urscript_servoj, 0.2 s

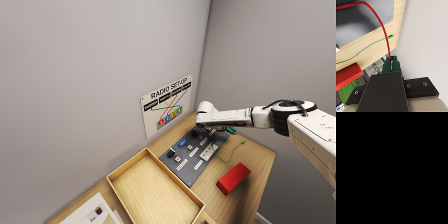R joints 77 75 -120 79 57 -108 14, 601 -488 117, -65 -47 -59, 18 -86 49, 7. Torso joints 520. Base. Head -45 38. Camera 504 134 654, 56 -55 -61, -70 -71 0
servoj([1.3385, 1.3074, -2.0863, 1.3828, 0.9900, -1.8869, 0.2404])
rq_move(236)
set_torso([0.520])
set_base([0.000, 0.000, 0.0000])
set_head([-0.7781, 0.6615])

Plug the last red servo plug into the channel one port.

servoj([1.3102, 1.3428, -2.0494, 1.4658, 0.9956, -1.8616, 0.5740])
rq_move(255)
set_base([0.000, 0.000, 0.0001])
set_head([-0.7756, 0.6625])
